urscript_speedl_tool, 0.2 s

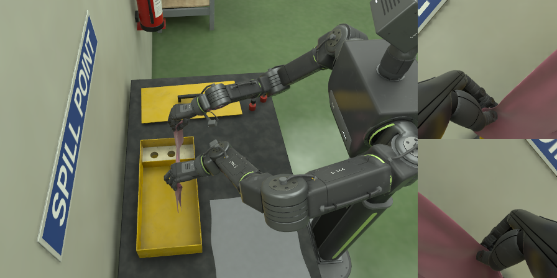R -114 929 742, -33 94 -2, -94 -33 -7, 0, tips 12 29 104, 16 40 105, 3 38 105, -10 38 102, -23 39 91. L -100 931 535, -32 95 -3, 94 32 6, 2, tips 12 -31 104, 20 -41 105, 3 -50 104, -10 -40 103, -24 -41 92. Base. Camera 1152, 0 80 60, 100 -1 0

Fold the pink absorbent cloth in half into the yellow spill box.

speedl(in_tool([0.153, 0.181, 0.054, -0.15, -0.01, -0.03]), a=5) # right
rq_move(255) # right
set_thumb([0.000, 0.000, 0.000]) # right
set_index([0.000, 0.000, 0.000]) # right
set_middle([0.000, 0.000, 0.000]) # right
set_ring([0.000, 0.000, 0.000]) # right
set_little([0.000, 0.000, 0.000]) # right
speedl(in_tool([-0.152, -0.176, 0.052, 0.15, 0.00, -0.04]), a=5) # left
rq_move(255) # left
set_thumb([0.000, 0.000, 0.000]) # left
set_index([0.000, 0.000, 0.000]) # left
set_middle([0.000, 0.000, 0.000]) # left
set_ring([0.000, 0.000, 0.000]) # left
set_little([0.000, 0.000, 0.000]) # left
set_base([0.000, 0.000, 0.00])
